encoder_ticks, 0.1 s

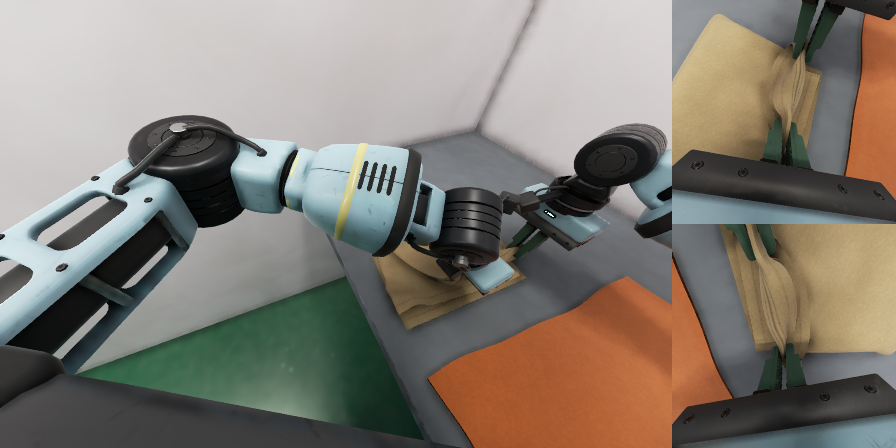R joints 113 55 -76 98 89 -96 102, 528 -314 863, -3 5 -100, 86 51 0, 7. L joints 126 -5 -98 91 -111 57 47, 467 -207 863, 30 -46 -84, -84 -54 -1, 7. Torso joints 333. Base. Head 8 48. Camera 216 11 1231, 66 9 -74, 14 -99 0
3328,2674,1183,3166,3061,953,3205,7,3478,1992,932,3086,790,2698,2579,7,333,0,0,2048,2140,2594

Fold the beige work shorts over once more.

3330,2671,1182,3160,3064,948,3204,6,3477,1994,935,3084,799,2697,2569,5,333,0,0,2048,2141,2594
